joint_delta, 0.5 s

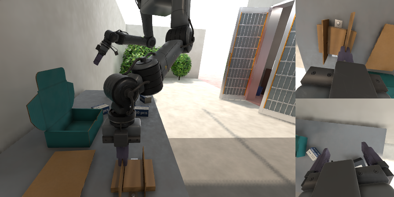R joints -25 23 -11 127 -12 -66 34, 374 -227 275, 52 3 -85, 5 -100 0, 94. L joints -3 8 40 70 -25 -72 60, 310 515 66, -1 0 -100, 97 -26 -1, 2. Torso joints 680. Base. Camera 360 835 362, -32 -89 -32, -94 33 5

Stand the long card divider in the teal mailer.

L537462476608498380530498
